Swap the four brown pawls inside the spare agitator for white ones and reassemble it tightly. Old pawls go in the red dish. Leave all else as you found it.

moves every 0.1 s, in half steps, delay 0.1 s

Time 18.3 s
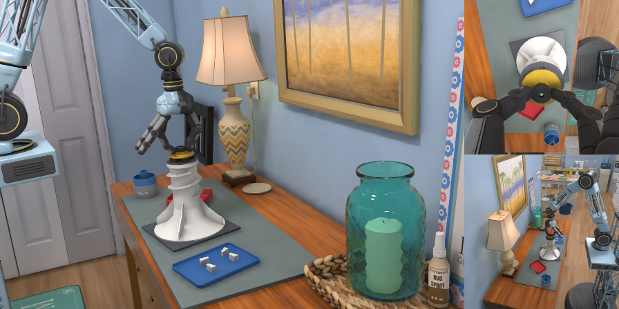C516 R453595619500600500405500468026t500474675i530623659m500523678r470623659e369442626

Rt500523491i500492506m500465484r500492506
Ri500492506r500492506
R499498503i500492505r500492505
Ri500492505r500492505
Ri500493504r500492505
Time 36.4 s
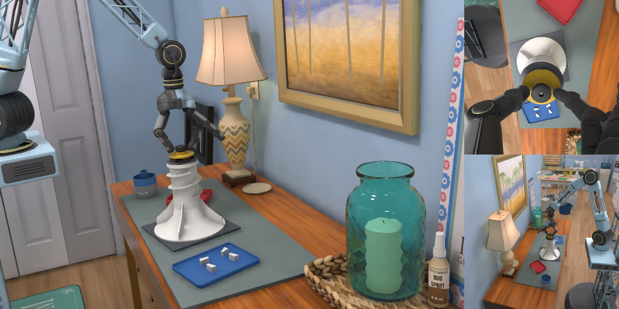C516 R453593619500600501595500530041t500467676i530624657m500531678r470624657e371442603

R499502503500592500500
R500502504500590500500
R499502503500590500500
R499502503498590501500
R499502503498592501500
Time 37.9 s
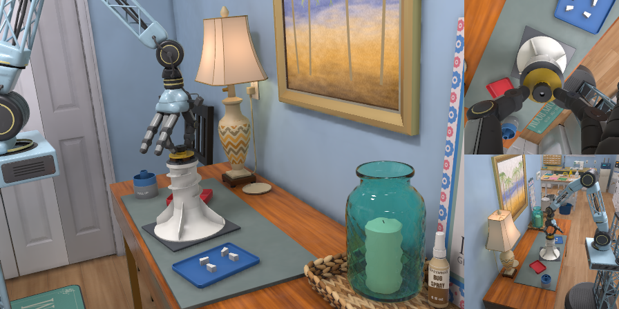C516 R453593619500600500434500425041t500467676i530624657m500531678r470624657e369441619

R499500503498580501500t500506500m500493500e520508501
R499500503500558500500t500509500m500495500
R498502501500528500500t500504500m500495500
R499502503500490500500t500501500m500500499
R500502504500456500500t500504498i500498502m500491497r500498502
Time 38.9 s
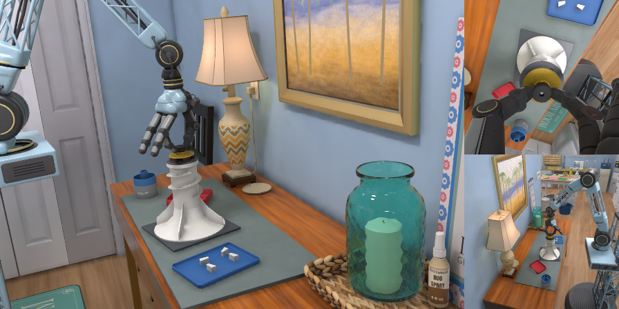C516 R453593619500600500429500429026t500474675i530619662m500524677r470618662e369441619

R500500504500408500500i500492505r500492505
R500502504500408500500i500492505r500492505
R501500504500410500500i500492505r500492505e521508460
R500500504500410500500i500492505r500492505
R501502502500408500500i500492504r500493504
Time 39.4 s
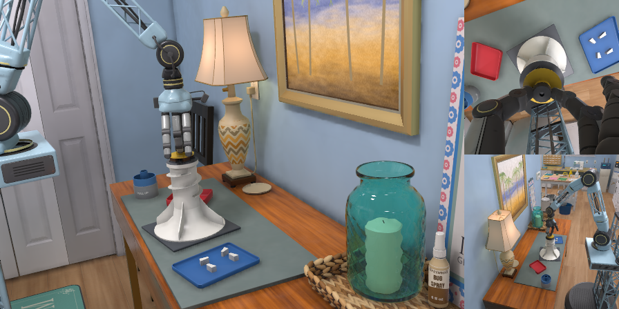C516 R453593619500600500505500400026t500475675i530606670m500524677r470606671e370441614

R501502504500408500500
R500502504500408500500i500495502
R500502504500410500500
R500502504500410500500
R500502504500408500500
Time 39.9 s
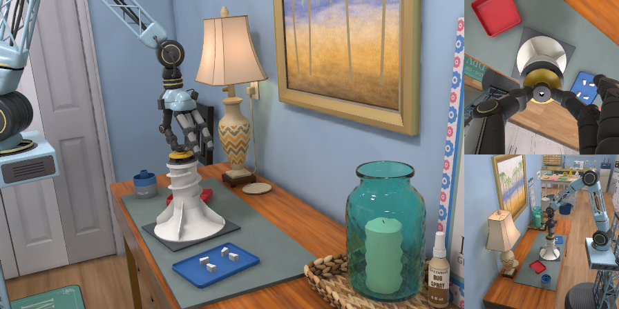C516 R453593619500600500583500444026t500475675i530596675m500524677r470598675e370441609

R500502504500408500500e522510453
R500502504501408502500
R500502504501406502500
R500502504500406500500
R498502505500406500500
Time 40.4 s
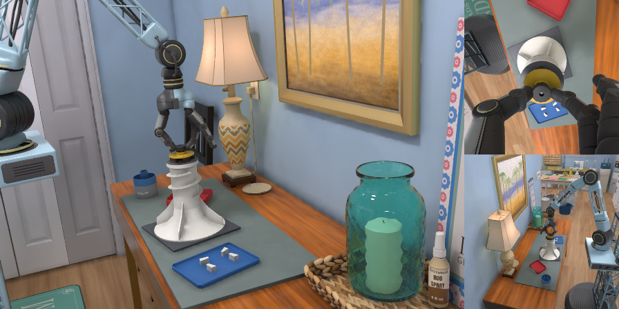C516 R453593618500600500597500524026t500475675i530596676m500523677r470598675e371442602

R498502505500404500500
R500502504500404500500
R498502505500406500500
R498502505501406502500e522518440
R498502505501406502500
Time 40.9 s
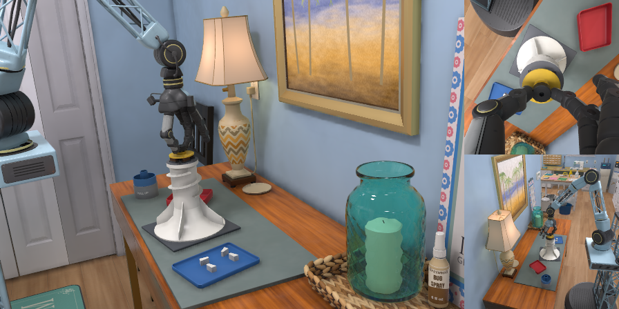C516 R453593619500600500551500586026t500474675i530596676m500523677r470598675e372442597

R497502503500404500500
R497502503500404500500
R498502505500402500500
R497502503500402500500e523526427
R497502503500402500500
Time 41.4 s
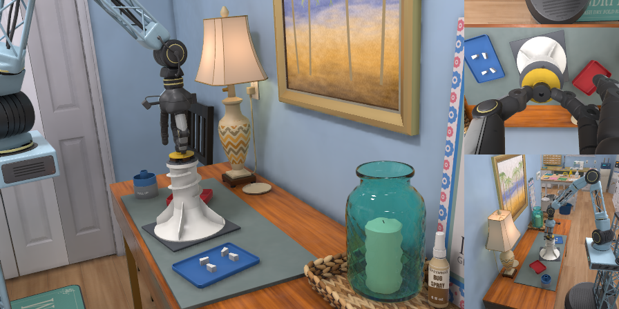C516 R453593619500600500459500591026t500474675i530596676m500523677r470598675e373445587

R499504503501400502500
R499502503501398502500
R499502503500398500500
R499504503500398500500
R499502503500398500500
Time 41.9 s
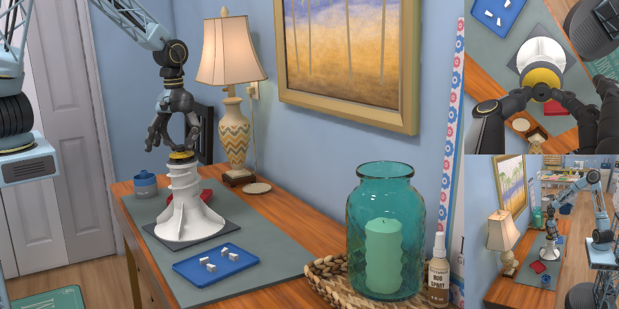C516 R453593619500600500405500531026t500474675i530596676m500523677r470598675e376449574

R499504503500404500500e521552406
R499504503500416500500
R500502504500442500500
R500504504500474500500
R500504504500494500500
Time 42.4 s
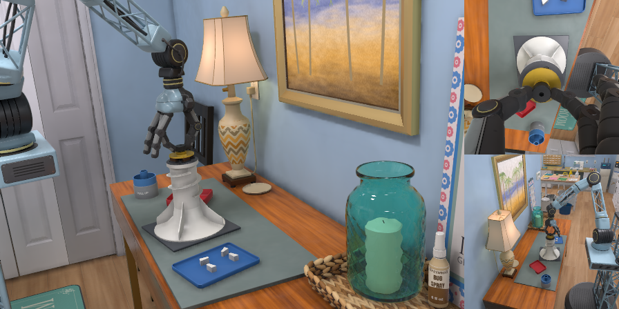C516 R453593619500600500415500447026t500474675i530596676m500523677r470598675e380457561

hold
hold
Rt500507498m500490497
Rt500499500m500499500e507526457
R499502503m500501500
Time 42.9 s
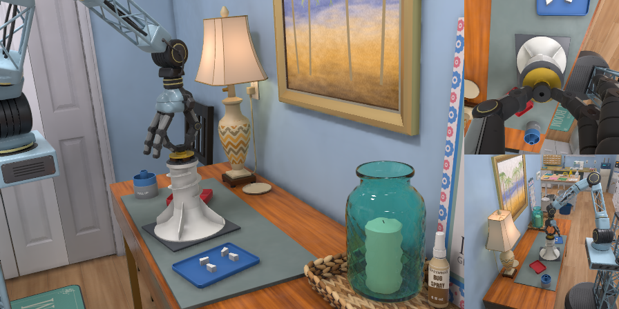C516 R453593619500600500417500444027t500474675i530596676m500524678r470598675e380457560

Rt500499500
Rt500499500
Rt500499500m500501500
Rt500495500i500502499m500505500r500502499
Rt500494500i500515492m500506500r500514492
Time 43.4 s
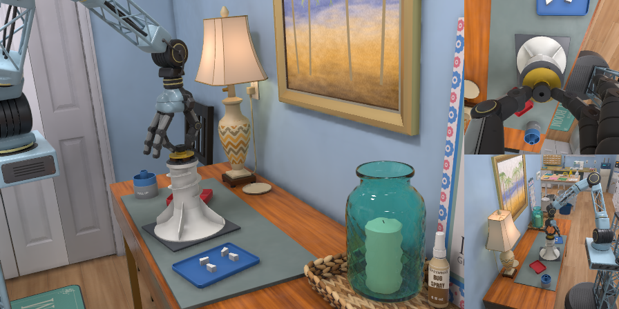C516 R453593619500600500417500444031t500472676i530596676m500526678r470598675e380458558

Ri500520488m500504500r500516490
Rt500498500i500519488r500514491
Ri500514490r500511492e506526461
Ri500510492r500510492e509532451
R501502502500516500500i500506495
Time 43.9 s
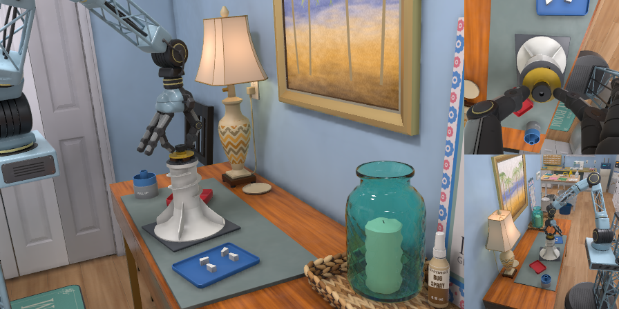C516 R453593619500600500417500444041t500467676i530620661m500531678r470618663e380459558

R501502502500544500500r500505495
R498502505500572500500
R497500508500590500500i500501499r500503497
R498498505500600500500r500503497
R501498502498604501500r500503497
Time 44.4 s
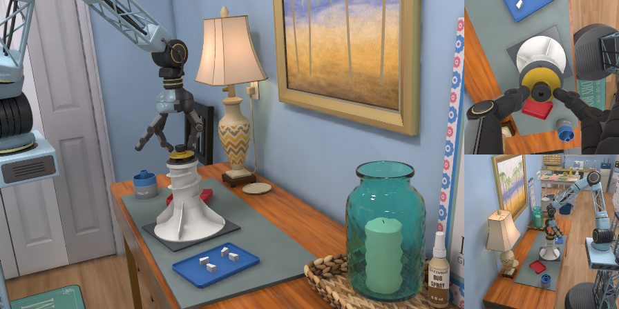C516 R452593619500600500401500488041t500467676i530624657m500531678r470621661e379454565

R502500499498604501500r500503497
R501500502500602500500r500503497e495490521
R499500503500602500500r500503497
R499500503500600500500
R500500504498600501500r500503497
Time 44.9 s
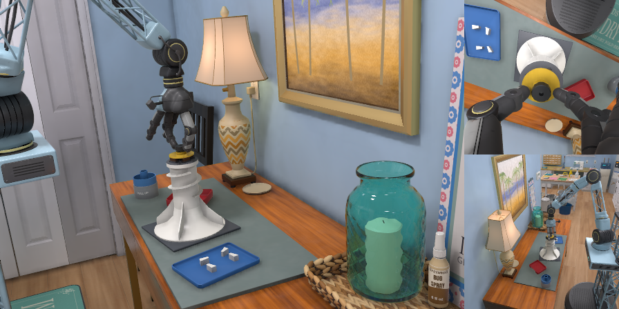C516 R453592619500600501440499580041t500467676i530624657m500531678r470619662e375447580

R499500503498600501500r500503497
R499500503497598499500r500503497e504500511
R499502503499596498500r500504497
R499502503500596500500
R499502503500596500500
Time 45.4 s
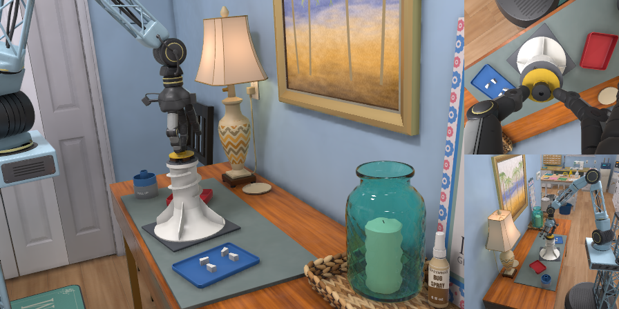C516 R453592619500600500517500599041t500467676i530624657m500531678r470616664e372443591

R500502504500594500500r500505496
R499502503500594500500r500505496
R499502503498592501500r500504496
R499502503498592501500
R500502504500592500500r500503497e513506499
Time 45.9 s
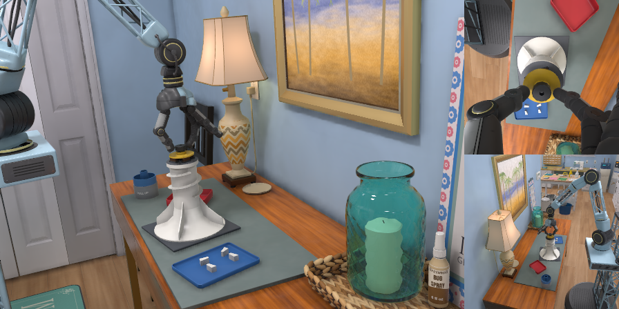C516 R453592619500600500590500544041t500467676i530624657m500531678r470622659e371442599

R500502504499592498500r500503497
R499502503499592498500
R500502504500592500500r500505496
R497502503500592500500
R499502503498592501500r500503497
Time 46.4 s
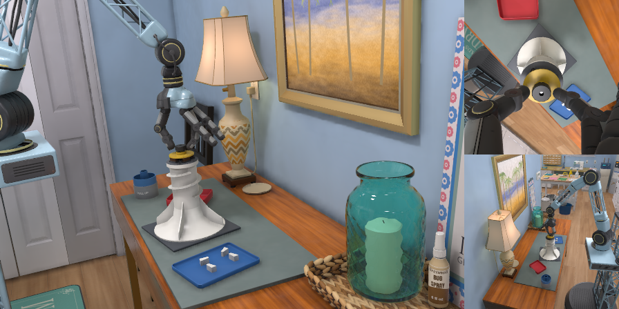C516 R453592619500600501592500461041t500467676i530624657m500531678r470623658e370441605

R499502503498592501500e516506498
R500502504500592500500
R499502503500592500500
R499500503500592500500
R500500504498592501500
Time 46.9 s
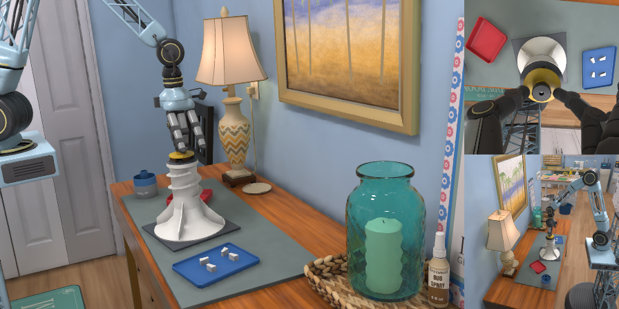C516 R453592619500600501532501405041t500467676i530624657m500531678r470625657e369441610

R500502504497592499500
R500502504497592499500
R499502503500592500500
R499502503500592500500t500501500m500499500e519506499
R499502503500584500500t500504500m500496500
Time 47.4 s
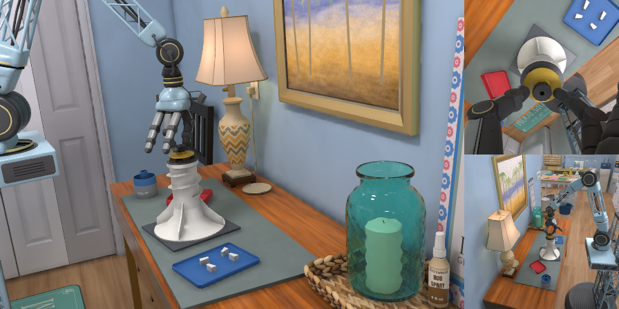C516 R453592619500600500450500414041t500467676i530624657m500531678r470625657e368441616

R499502503500574500500t500508500m500492500
R499502503498546501500t500503500m500499500
R498502505498514501500t500504499i500498502m500494498r500498502
R498502505500476500500t500508498i500494505m500486496r500493506
R499500503500444500500t500514496i500493506m500478493r500493506
